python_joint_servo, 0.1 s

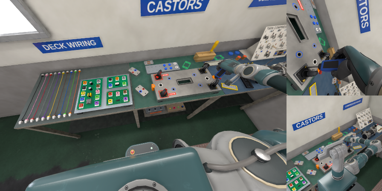R joints 67 92 -92 80 105 -10 -49, 498 -645 217, 30 -45 -84, 94 31 16, 35, tips 3 20 123, 22 67 125, 5 73 126, -12 78 121, -27 82 109. Torso joints 792. Base. Head -10 60. Camera 119 -20 717, 49 -8 -87, -17 -98 -1
arm.servo_j([1.166, 1.611, -1.612, 1.388, 1.830, -0.180, -0.858])
arm.gripper.move(0.035)
arm.move_thumb(0.003, 0.020, 0.123)
arm.move_index(0.022, 0.067, 0.125)
arm.move_middle(0.005, 0.073, 0.126)
arm.move_ring(-0.012, 0.078, 0.121)
arm.move_little(-0.027, 0.082, 0.109)
torso.move(0.792)
base.move(0.000, 0.000, 0.000)
head.move(-0.175, 1.046)

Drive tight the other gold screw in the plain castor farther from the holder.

arm.servo_j([1.198, 1.616, -1.645, 1.369, 2.138, -0.191, -1.187])
arm.gripper.move(0.020)
arm.move_thumb(0.014, 0.064, 0.106)
arm.move_index(0.021, 0.048, 0.118)
arm.move_middle(0.005, 0.058, 0.121)
arm.move_ring(-0.012, 0.073, 0.120)
arm.move_little(-0.027, 0.079, 0.109)
head.move(-0.173, 1.045)
